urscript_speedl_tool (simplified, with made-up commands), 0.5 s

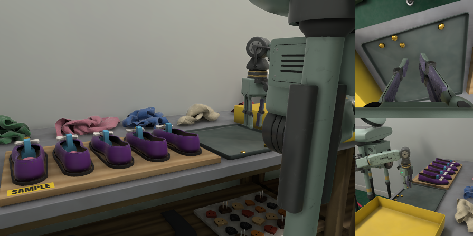R 264 210 949, 0 100 0, -97 0 -26, 27. Base. Camera 1131, 0 21 98, 100 -1 0

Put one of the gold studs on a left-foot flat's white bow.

speedl(in_tool([0.057, -0.176, 0.038, 0.00, -0.01, 0.13]), a=5)
rq_move(198)
set_base([0.000, 0.000, 0.000])
